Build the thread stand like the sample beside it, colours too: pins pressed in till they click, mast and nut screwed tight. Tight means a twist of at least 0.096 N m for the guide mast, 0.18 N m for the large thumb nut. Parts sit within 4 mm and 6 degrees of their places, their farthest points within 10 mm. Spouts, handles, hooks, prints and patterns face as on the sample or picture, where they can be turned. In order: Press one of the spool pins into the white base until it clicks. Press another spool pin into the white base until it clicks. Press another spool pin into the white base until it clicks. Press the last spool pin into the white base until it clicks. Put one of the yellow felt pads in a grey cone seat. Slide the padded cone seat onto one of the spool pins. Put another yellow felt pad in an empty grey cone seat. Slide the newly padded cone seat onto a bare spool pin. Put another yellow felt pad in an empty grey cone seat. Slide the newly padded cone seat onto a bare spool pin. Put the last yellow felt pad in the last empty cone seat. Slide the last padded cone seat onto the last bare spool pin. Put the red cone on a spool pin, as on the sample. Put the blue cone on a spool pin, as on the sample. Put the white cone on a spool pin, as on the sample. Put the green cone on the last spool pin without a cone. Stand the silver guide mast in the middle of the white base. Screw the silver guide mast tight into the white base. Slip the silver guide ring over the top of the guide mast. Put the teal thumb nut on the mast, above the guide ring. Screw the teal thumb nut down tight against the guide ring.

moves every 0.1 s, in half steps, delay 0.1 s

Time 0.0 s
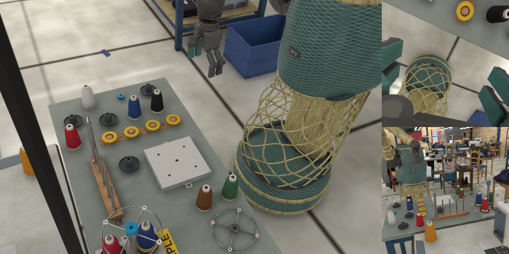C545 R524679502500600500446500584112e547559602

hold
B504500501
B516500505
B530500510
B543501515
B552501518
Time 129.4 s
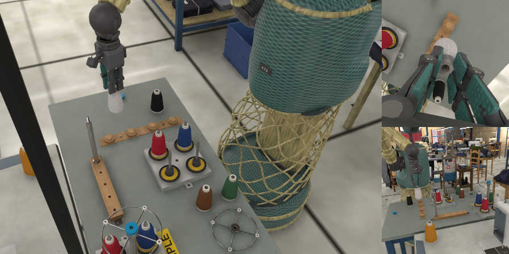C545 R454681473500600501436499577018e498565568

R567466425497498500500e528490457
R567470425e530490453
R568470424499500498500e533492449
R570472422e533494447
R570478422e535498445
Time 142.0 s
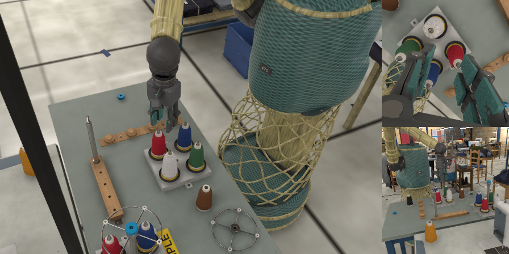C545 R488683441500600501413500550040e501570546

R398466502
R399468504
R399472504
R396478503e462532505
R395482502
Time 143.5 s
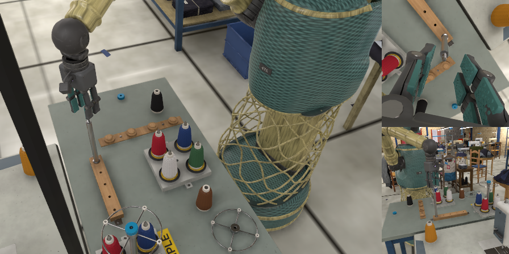C545 R436676442499600500414499550040e484586547

R503566498e483524490
R502584499e477530489
R500588500e481530487
R500578500e485528486
R503554500e490520490
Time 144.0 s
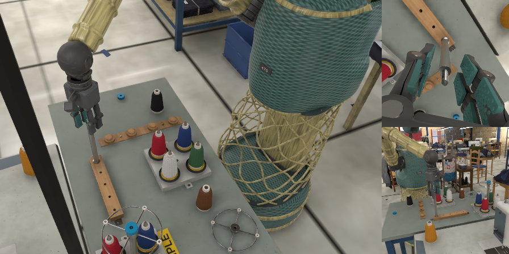C545 R437696442500600501413499550040e479593543

R503530500e494512495
R500510500
hold
hold
R502500499500500500460
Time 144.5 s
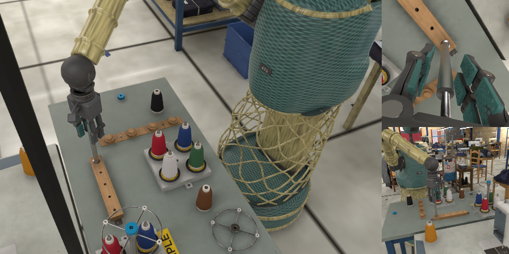C545 R437702442500600500414499550040e479595542

hold
hold
R500498500
hold
hold
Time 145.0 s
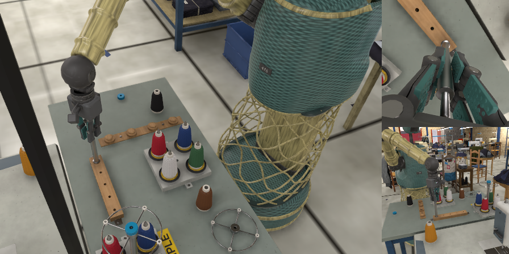C545 R437702441500600500414499550012e479595542

hold
hold
hold
R503496500
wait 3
R500480500
R503456500
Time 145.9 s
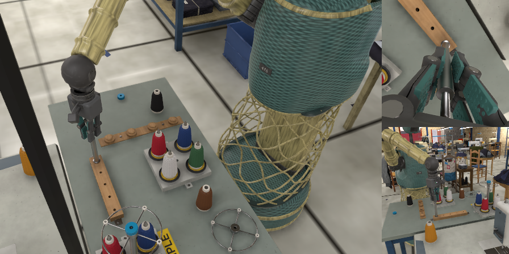C545 R437702442500600501414499550012e479594543

R518428502500496500500
R536412501500494500500
R556408502500490500500e530450528
R571414503500486500500e531450529
R580424504502484499500e534452527
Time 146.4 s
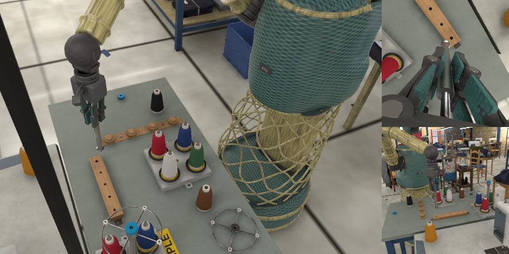C545 R446681442499600500411499545012e486582549

R584430504502484499500e535454524
R591438503502484499500e536456523
R596442503500484500500e536460523
R600452505500482500500
R602460505500480497500
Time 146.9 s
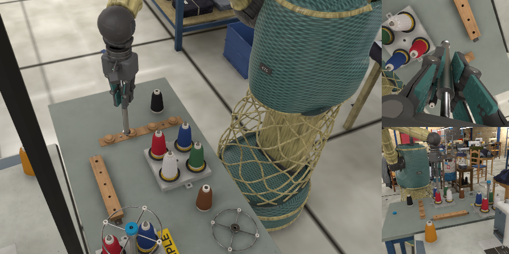C545 R470664443498600500405498531012e497570556

R605476506500480497500
R607494504502480499500
R601524503500482500500e520486498
R587552504500484500500
R561578503500488497500
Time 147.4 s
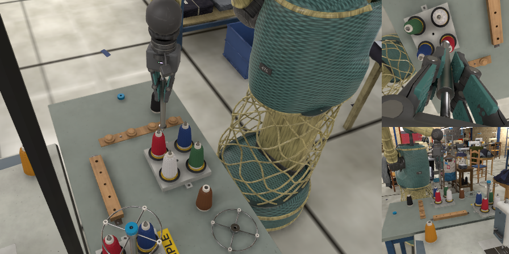C545 R497664445498600500401498514012e504564556

R537588500500494497500
R517572500
R506546501500498500500e487514485
R501520502e488510494
Re496504498
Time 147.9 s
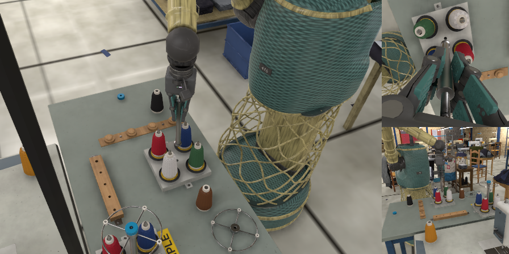C545 R504681445499600501400499509012e502568551

hold
hold
R501510502
R501524502
R500546500
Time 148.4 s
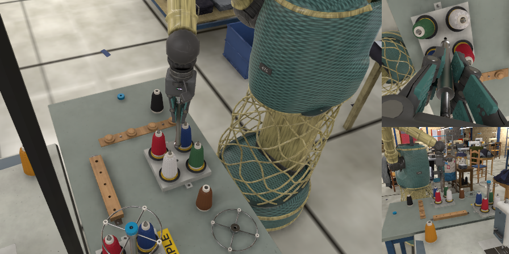C545 R504683446499600501400499509012e502568550

R500560500
R500560503
R500546503
R501532502
R502522499
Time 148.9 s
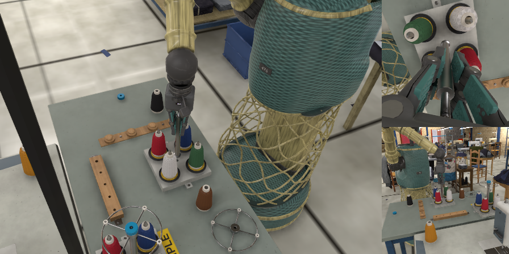C545 R504697446499600501400499508012e500572544

R502518499e491510494
R500514500e490508497
R498508501499500498500
hold
hold
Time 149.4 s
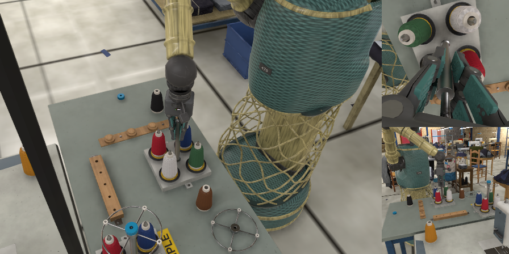C545 R504701446500600500400500509012e499574543

R501502502500524500500
R501502502500552500500
R503502500500578500500
R503502500501596502500e574466469
R503502500501606502500
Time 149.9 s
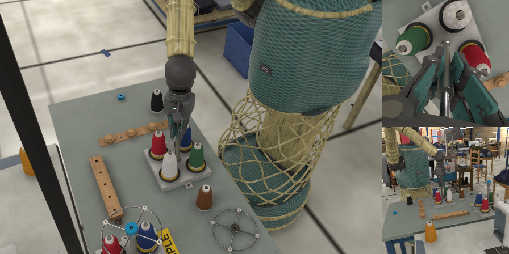C545 R504701446500600500413501550012e510568539

R503502500501608502500
R503502500503608500500
R502502499503608500500
R502502499501606502500e587486457
R503502500501606502500
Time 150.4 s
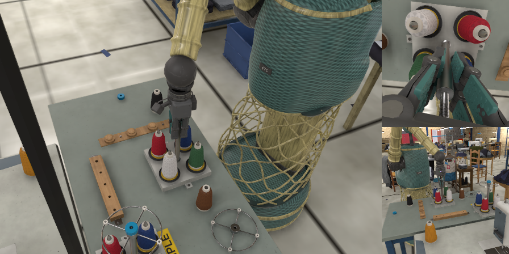C545 R504701446500600500495500600012e532562529

R502502499500602500500
R502500499501596502500e562500470
R502500499501584502500e519502489
R502500499500568500500e491500504
R502500499500544500500e485500506
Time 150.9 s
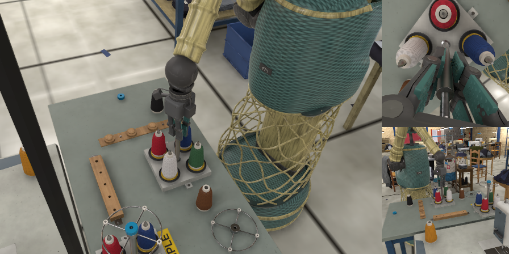C545 R504701446499600500572500569012e543561524

hold
hold
R502502499500500500515
hold
hold
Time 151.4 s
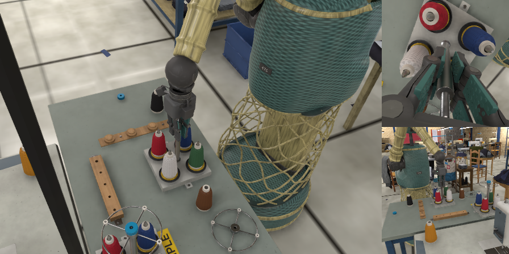C545 R504701446499600500581500559025e542561524

hold
hold
R500500500500482500500
R500500500500458500500
R500500503500430500500
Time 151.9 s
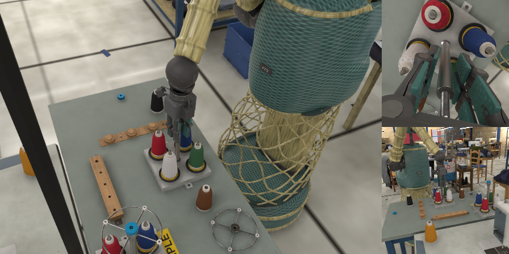C545 R504701445499600500571500570027e539561525

R501498502500406500500e419508538
R500498500500394500500
R498500501502392499500
R500500500502392499500
R502500499500392500500e412532539
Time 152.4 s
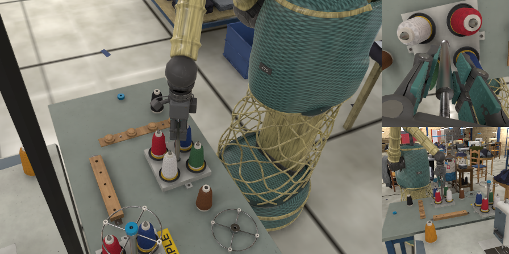C545 R504701446500600501483499599027e517565535

R500500500500392500500
R498500501500392500500
R500500500500392500500e417544532
R503500500500392500500
R500500500502392499500
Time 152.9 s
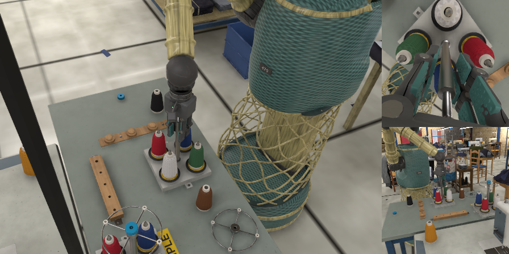C545 R504701446499600500407499537027e495576544

R500500500502392499500e432554525
R500500500500392500500
R500502500499390498500
R503500500499390498500e446554517
R503500500500392500500
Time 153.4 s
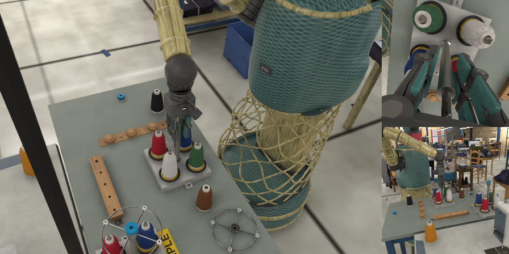C545 R504701446500600500420500439027e478590550

R500500500500392500500e455554513
R500500500500390500500
R500500500500392500500e463550510
R500500500500392500500
R502500499500390500500e470548507
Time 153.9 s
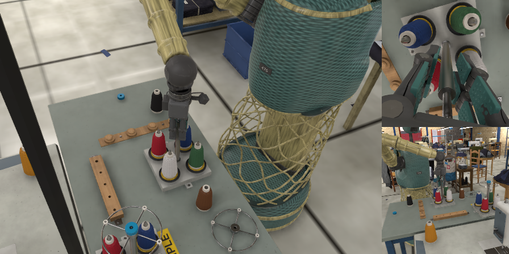C545 R504701446500600500510500400027e468604553

R502500499500390500500
R501500502500406500500e478538504
R501500502500426500500
R500500500500456500500
R502500499500482500500
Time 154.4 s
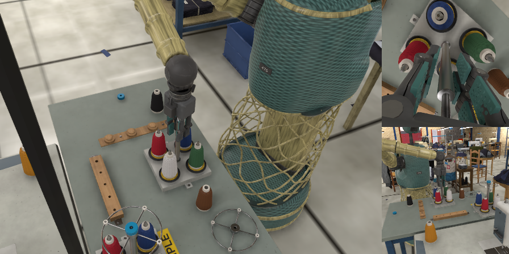C545 R504701446499600500576500435027e463612554

hold
R500500500500500500473
hold
R500500500
hold
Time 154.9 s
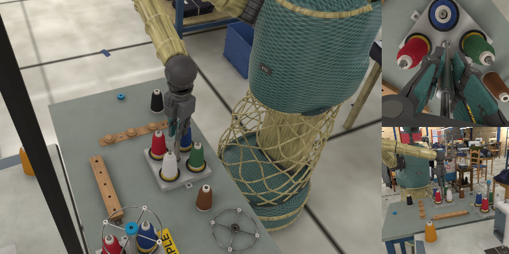C545 R504701445499600500577500437013e463612554

R501500502500502500500
R501500502502518499500
R501500502502542499500e506490498
R502500503500570500500
R501500502500594500500e519466496
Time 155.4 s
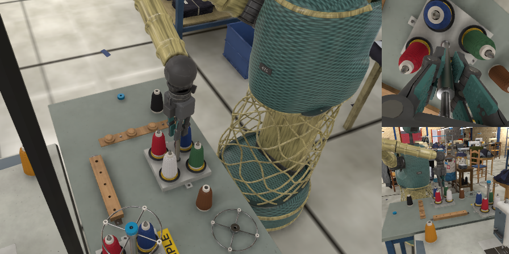C545 R504701445500600500555500417012e464609554

R501500502503606500500
R501500502503608500500e529456492
R501500502501608502500
R501500502501608502500e535452490
R501500502503608500500
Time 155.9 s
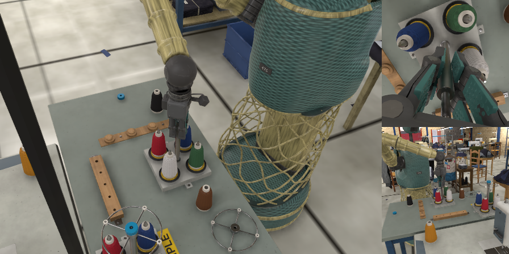C545 R504701445500600499461499408012e472598552

R501500502503608500500e542450487
R501498502501608502500
R501498502501608502500e551448485
R501498502501608502500
R501498502501608502500e559448480
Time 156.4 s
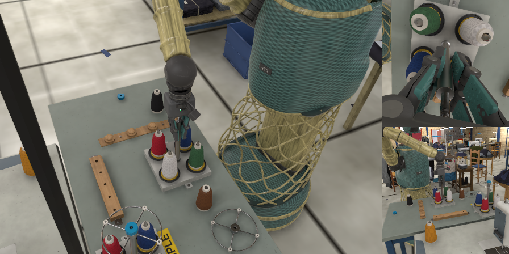C545 R504701445500600500401500484012e484585548

R503498500501608502500
R501498502501606502500
R501498502501606502500e573450472
R503498500501608502500
R503498500501608502500
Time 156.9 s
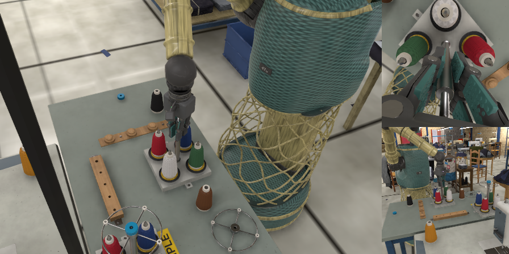C545 R504701446500600499433501574012e502572542

R503498500503608500500e583462465
R503498500503606500500
R503498500501606502500
R503498500501608502500e590474460
R502498499501608502500
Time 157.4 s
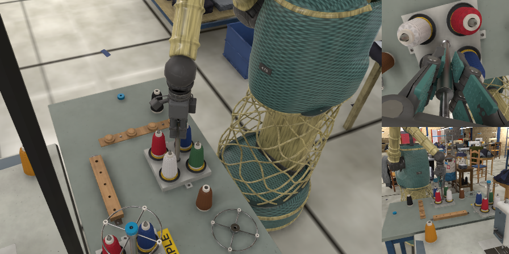C545 R504701446500600500527500596012e524563532

R502498499500606500500
R502498499501606502500e588490458
R502498499501592502500e556496475
R502496499500572500500e534498485
R502496499500544500500
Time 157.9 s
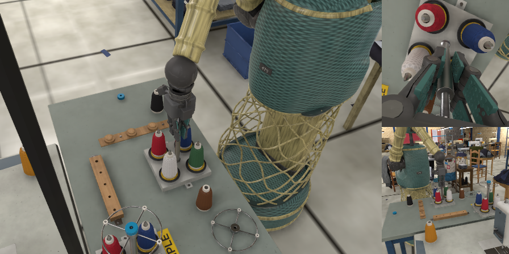C545 R504701446500600500592500540012e541561524

hold
hold
R502496499500500500515
hold
hold
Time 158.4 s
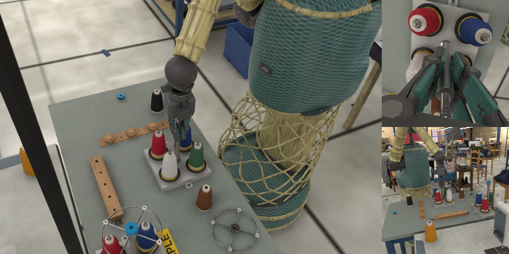C545 R504701445500600500595500532026e543561523

R501500502
R500502503500498500500
R500500500500482500500
R500500500500458500500e461502518
R500500500500432500500
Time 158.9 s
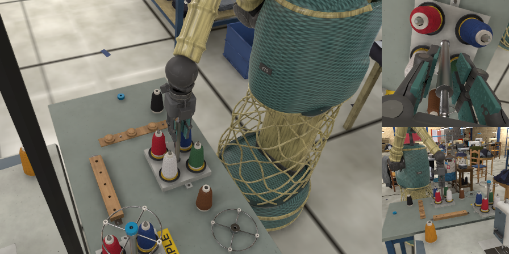C545 R504701445500600500589500547027e540561525

R498500501500410500500e423508536
R500500500500398500500
R500500500500394500500
R500500500500394500500e414524538
R501500502500394500500
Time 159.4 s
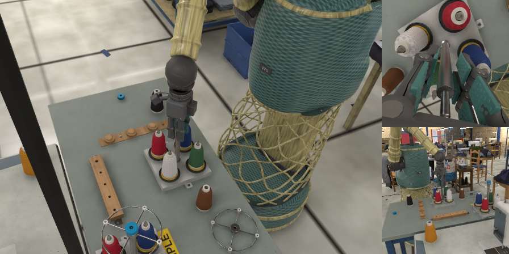C545 R504701446499600500515500599027e518565535

R500500500500394500500e414534535
R500500500500396500500
R500502500500396500500e421542530
R501502502502394499500
R501500502502394499500e427548525
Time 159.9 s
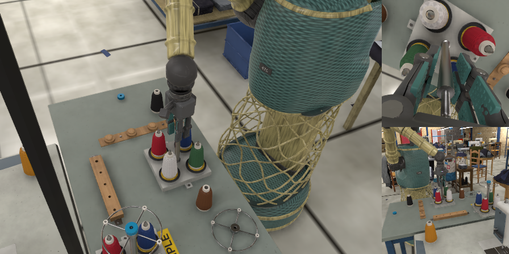C545 R504701446500600500425500566027e497575544

R500500500500394500500
R502500499500394500500e438552523
R502500499500396500500
R500502500500396500500e444552518
R501500502500394500500
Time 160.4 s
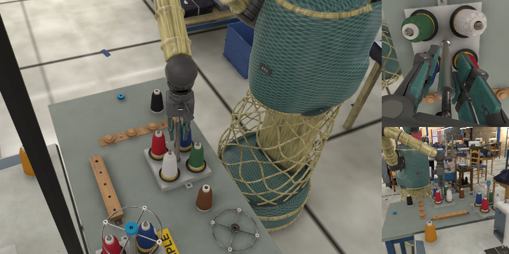C545 R504701446499600500403499474027e480589549

R501502502500394500500e453552514
R500502500500394500500
R500500500500394500500e461550511
R502500499500394500500
R500500500502394499500e469546508
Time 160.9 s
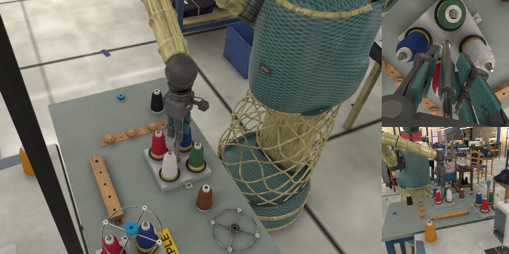C545 R504701446499600500470500405027e469602553

R500500500502394499500
R502500499499394498500e473544507
R502500499499394498500
R501502502500408500500e480538502
R500502500500428500500
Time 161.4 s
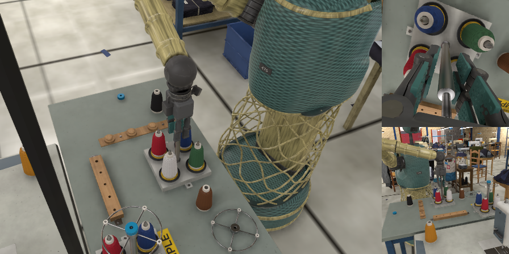C545 R504701446500600500561500421027e463613554

R501500502500456500500
hold
R502500499
R502500499500500500473
hold
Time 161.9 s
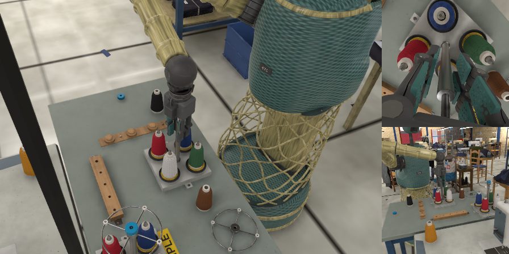C545 R504701446500600500575500434027e462615554

hold
hold
R500500500500502500500
R500500500500518500500
R500500500500542500500e504490499
